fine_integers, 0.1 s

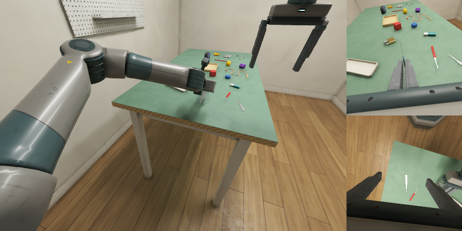R 697 -192 237, 0 0 -100, 0 100 0, 128. L 831 30 63, 85 -15 -50, -17 -98 0, 8. Camera 140 22 387, 77 20 -60, 25 -97 0
69676,-19225,23748,-18,-31399,10,12800,83139,3039,6255,26346,-2277,15226,752

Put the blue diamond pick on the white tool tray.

69690,-19231,23722,-23,-31413,11,12800,83127,3002,6271,26354,-2277,15217,0
